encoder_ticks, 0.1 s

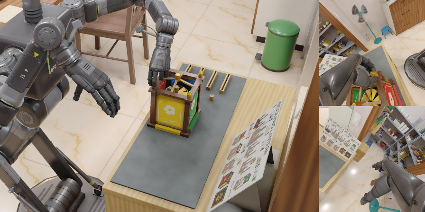R joints 107 60 -51 95 82 -112 30, 416 -361 1365, 0 0 -100, 100 0 0, 96, tips 15 -12 123, 21 106 124, 4 106 125, -13 107 122, -28 104 102. L joints 93 57 -91 111 113 -60 -31, 393 147 1079, -5 -2 -100, -17 99 -1, 11, tips 15 -33 124, 24 -60 125, 7 -58 125, -10 -42 58, -22 -41 53. Torso joints 374. Base. Camera 867 -1164 2119, -25 73 -64, 94 35 3
3268,2731,1471,3133,2977,769,2393,96,15,-12,123,21,106,124,4,106,125,-13,107,122,-28,104,102,3108,2701,1018,3312,3336,1371,1691,11,15,-33,124,24,-60,125,7,-58,125,-10,-42,58,-22,-41,53,374,0,0,2048

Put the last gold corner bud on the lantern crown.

3268,2731,1471,3133,2977,769,2393,96,15,-12,123,21,106,124,4,106,125,-13,107,122,-28,104,102,3101,2708,1021,3316,3337,1382,1683,0,15,-40,122,24,-57,125,6,-56,124,-10,-43,58,-22,-41,53,374,0,0,2048
